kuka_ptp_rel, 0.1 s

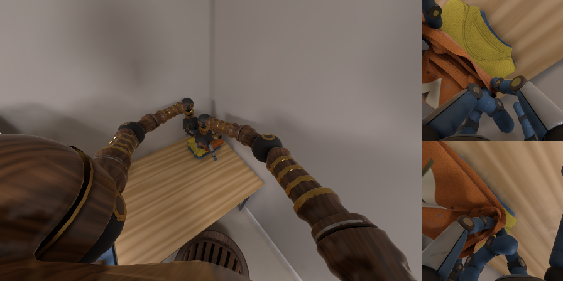R joints -17 70 -95 43 78 -66 -81, 706 278 112, 6 8 -99, -81 58 0, 3, tips 0 -9 178, 140 0 161, 2 14 180, 26 0 113. L joints 44 64 -87 59 70 -80 -20, 787 395 113, -5 -7 -100, -81 58 0, 1, tips 0 8 178, -26 0 114, -2 -13 180, -80 0 179. Torso joints 493. Base. Head 18 50. Camera 113 28 953, 61 20 -77, 31 -95 0

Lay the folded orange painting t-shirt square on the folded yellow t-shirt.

R: PTP_REL {A1 -0.27, A2 -0.05, A3 0.09, A4 -0.37, A5 0.03, A6 0.04, A7 -0.11}
R: GRIP(0.0)
L: PTP_REL {A1 0.39, A2 -0.07, A3 -0.06, A4 0.35, A5 -0.09, A6 -0.07, A7 -0.03}
L: GRIP(0.0)
